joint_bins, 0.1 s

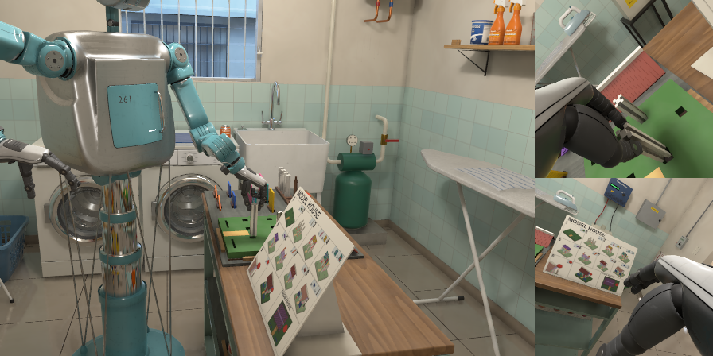R joints -1 113 -49 108 -144 -34 -121, 337 -431 1129, 16 36 -92, 88 38 30, 96, tips 15 -12 123, 21 106 124, 4 106 125. L joints 21 11 -39 92 -16 -95 80, 456 179 948, 0 0 -100, -69 -72 0, 5, tips 16 -32 124, 15 -61 125, 7 -45 63. Torso joints 495. Base. Camera 1279 -981 1450, -53 80 -27, 83 56 4

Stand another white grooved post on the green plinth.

128 128 128 128 128 128 128 255 128 128 128 128 128 128 128 128 128 127 128 127 128 127 130 129 0 128 128 128 128 128 128 128 128 128 128 128 128 128
